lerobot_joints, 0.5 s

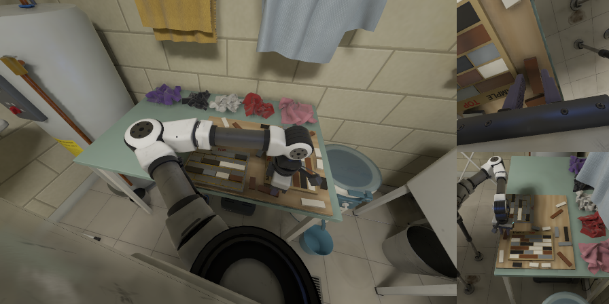R joints -61 95 83 141 81 91 13, 538 -50 834, 0 1 -100, -100 6 0, 28. Torso joints 532. Base. Camera 244 24 1320, 62 20 -76, 31 -95 0
{"j1.pos": -61.2, "j2.pos": 94.8, "j3.pos": 82.8, "j4.pos": 141.0, "j5.pos": 81.2, "j6.pos": 91.1, "j7.pos": 13.4, "grip.pos": 26, "t1.pos": 531.9, "forward.pos": 0.0, "left.pos": 0.0, "turn_left.pos": 0.0}

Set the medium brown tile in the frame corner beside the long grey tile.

{"j1.pos": -61.4, "j2.pos": 93.7, "j3.pos": 85.5, "j4.pos": 141.5, "j5.pos": 84.1, "j6.pos": 89.9, "j7.pos": 13.4, "grip.pos": 26, "t1.pos": 531.9, "forward.pos": -0.1, "left.pos": -0.1, "turn_left.pos": 0.0}
